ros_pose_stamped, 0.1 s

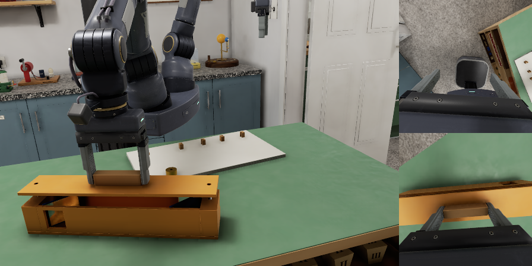R 255 -713 105, 1 -1 -100, -99 -16 -1, 89. L 428 124 292, 0 0 -100, 0 -100 0, 110. Base. Camera 560 -1198 379, -27 90 -34, 96 27 -5
right_pose: {position: {x: 0.2545, y: -0.7129, z: 0.1052}, orientation: {x: 0.762, y: -0.647, z: 0.005, w: 0.001}}
right_gripper: {position: 0.0894}
left_pose: {position: {x: 0.4279, y: 0.1241, z: 0.2917}, orientation: {x: -1.000, y: 0.000, z: 0.001, w: 0.000}}
left_gripper: {position: 0.1100}
base: {forward: 0.0000, left: 0.0000, turn_left: 0.000}

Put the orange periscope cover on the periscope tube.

right_pose: {position: {x: 0.2549, y: -0.7129, z: 0.1035}, orientation: {x: 0.762, y: -0.647, z: 0.003, w: 0.000}}
right_gripper: {position: 0.0780}
left_pose: {position: {x: 0.4279, y: 0.1241, z: 0.2917}, orientation: {x: -1.000, y: 0.000, z: 0.000, w: 0.000}}
base: {forward: 0.0001, left: 0.0001, turn_left: 0.001}
